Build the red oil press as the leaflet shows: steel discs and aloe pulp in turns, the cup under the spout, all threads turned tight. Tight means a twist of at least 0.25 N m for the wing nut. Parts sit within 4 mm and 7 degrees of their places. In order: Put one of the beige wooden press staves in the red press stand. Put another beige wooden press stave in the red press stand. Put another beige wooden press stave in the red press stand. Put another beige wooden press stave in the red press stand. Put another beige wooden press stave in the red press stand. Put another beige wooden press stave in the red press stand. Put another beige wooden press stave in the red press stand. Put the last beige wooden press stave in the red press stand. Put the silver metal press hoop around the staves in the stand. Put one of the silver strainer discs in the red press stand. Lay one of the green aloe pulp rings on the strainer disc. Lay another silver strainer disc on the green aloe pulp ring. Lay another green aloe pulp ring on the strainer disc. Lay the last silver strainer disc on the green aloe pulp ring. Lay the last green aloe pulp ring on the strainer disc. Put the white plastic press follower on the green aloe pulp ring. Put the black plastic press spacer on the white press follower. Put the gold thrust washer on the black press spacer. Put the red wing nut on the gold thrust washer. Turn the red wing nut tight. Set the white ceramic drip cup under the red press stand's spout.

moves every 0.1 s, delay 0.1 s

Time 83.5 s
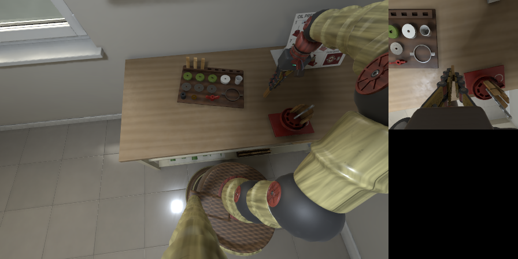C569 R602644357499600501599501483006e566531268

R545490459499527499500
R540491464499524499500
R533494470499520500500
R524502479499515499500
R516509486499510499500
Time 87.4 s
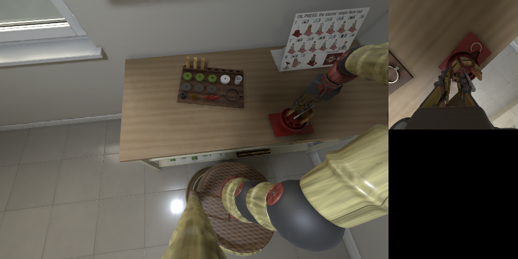C569 R625654336500600500579500438015e571532264

R497478501500499500500
R494474503500497500500
R486478509500493500500
R477486516500487500500
R466492526500481500500
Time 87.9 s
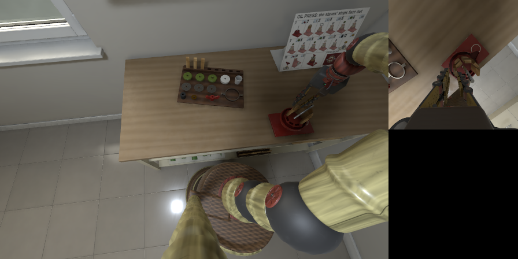C569 R621645340500600500583499444028e568530262

R458495533500476501500
R452497537500472501500
R449499539500469501500
R447502541501468501500
R448505542501469501500
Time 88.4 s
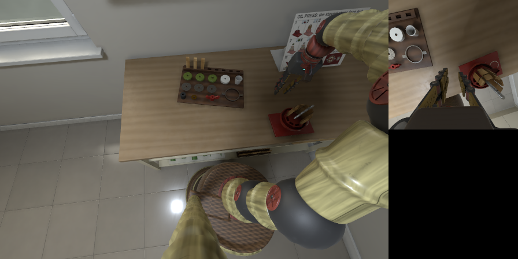C569 R601643355501600499598499482028e565531268

R449509542501470501500
R451513542501470501500
R453520541501471501500
R456525541501472501500
R457528541501473501500
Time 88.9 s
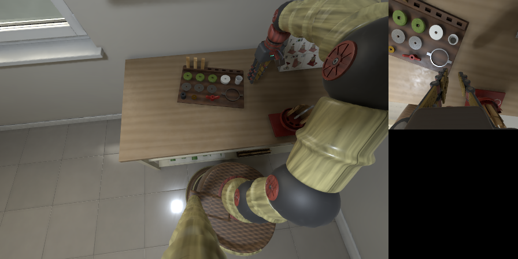C569 R573651379501600499592500540028e558539288

R457527541501473501500
R454520540501473501500
R451513541502473501500
R449504541502473501500
R449499540501473501500
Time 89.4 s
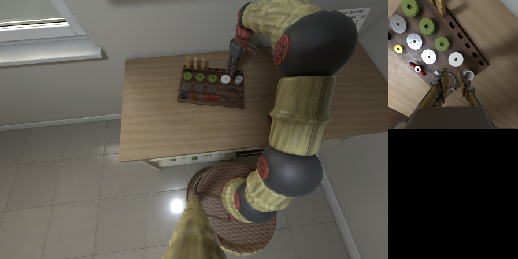C569 R549661401501600499563500578028e549551307

R449493539501473501500
R450491537501474501500
R454489532501478501500
R461489526501481501500
R472490519501486501500
